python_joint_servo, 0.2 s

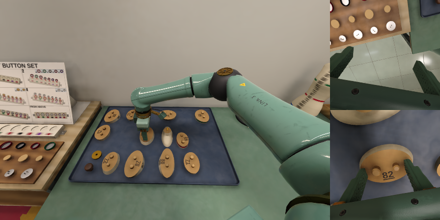R joints 98 19 -109 77 117 -83 16, 556 -99 36, 0 1 -100, -91 41 1, 68. L joints 101 59 -71 88 146 -143 34, 518 387 261, 0 0 -100, -78 -62 0, 110. Torso joints 279. Base. Camera 168 -33 521, 69 -29 -67, -39 -92 0
right.servo_j([1.717, 0.326, -1.906, 1.340, 2.049, -1.448, 0.276])
right.gripper.move(0.068)
left.servo_j([1.766, 1.021, -1.237, 1.532, 2.551, -2.495, 0.592])
left.gripper.move(0.110)
torso.move(0.279)
base.move(0.000, 0.000, 0.000)

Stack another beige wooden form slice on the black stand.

right.servo_j([1.712, 0.324, -1.906, 1.337, 2.042, -1.443, 0.276])
